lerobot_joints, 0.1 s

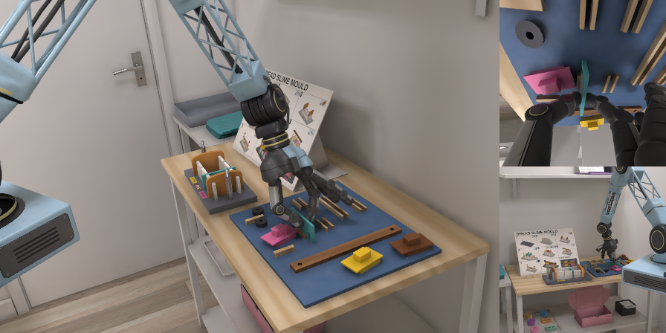R joints 25 41 -1 112 -43 29 43, 582 -361 57, -8 -35 -93, 87 -48 10, 0, tips 0 -12 175, 30 111 167, 0 10 177, -30 112 167. Torso joints 495. Camera -215 -858 633, 71 57 -42, 58 -81 -11
{"j1.pos": 25.2, "j2.pos": 40.6, "j3.pos": -1.0, "j4.pos": 112.3, "j5.pos": -43.2, "j6.pos": 29.4, "j7.pos": 42.5, "grip.pos": 0, "thumb_x.pos": 0.0, "thumb_y.pos": -12.3, "thumb_z.pos": 174.6, "index_x.pos": 30.3, "index_y.pos": 111.2, "index_z.pos": 167.5, "middle_x.pos": 0.0, "middle_y.pos": 10.1, "middle_z.pos": 176.9, "ring_x.pos": -30.3, "ring_y.pos": 111.6, "ring_z.pos": 167.3, "t1.pos": 495.1}

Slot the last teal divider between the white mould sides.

{"j1.pos": 25.2, "j2.pos": 40.6, "j3.pos": -1.0, "j4.pos": 112.4, "j5.pos": -43.2, "j6.pos": 29.4, "j7.pos": 42.5, "grip.pos": 0, "thumb_x.pos": 0.0, "thumb_y.pos": 10.2, "thumb_z.pos": 162.6, "index_x.pos": 30.3, "index_y.pos": 103.1, "index_z.pos": 172.4, "middle_x.pos": 0.0, "middle_y.pos": -25.3, "middle_z.pos": 155.9, "ring_x.pos": -30.3, "ring_y.pos": 103.4, "ring_z.pos": 172.3, "t1.pos": 495.1}
